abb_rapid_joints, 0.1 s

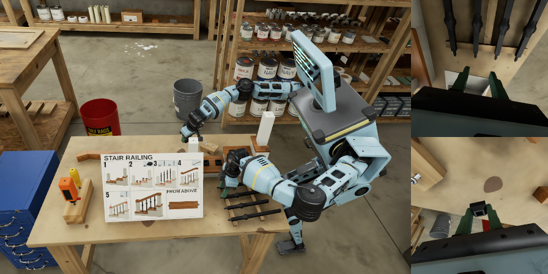R joints 127 12 -111 50 -97 75 -87, 727 -199 64, 25 -28 -93, 78 63 2, 31. L joints 129 39 -100 99 83 -78 60, 581 192 99, 18 1 -98, 1 100 1, 44. Torso joints 288. Base. Camera 800 910 1058, -12 -74 -66, -99 11 7
T_ROB_R: MoveAbsJ [126.7,11.7,-111.1,49.6,-97.2,74.7,-87.3], vmax, fine, tool0;
T_ROB_R: g_MoveTo 31.1;
T_ROB_L: MoveAbsJ [129.1,38.8,-99.6,98.6,83.0,-78.0,60.3], vmax, fine, tool0;
T_ROB_L: g_MoveTo 44.1;
Set_torso [288.3];
Set_base [0.0,0.0,0.0];

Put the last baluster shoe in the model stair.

T_ROB_R: MoveAbsJ [131.9,16.1,-110.6,63.1,-95.2,84.0,-64.2], vmax, fine, tool0;
T_ROB_R: g_MoveTo 0.4;
Set_base [0.1,0.0,0.0];
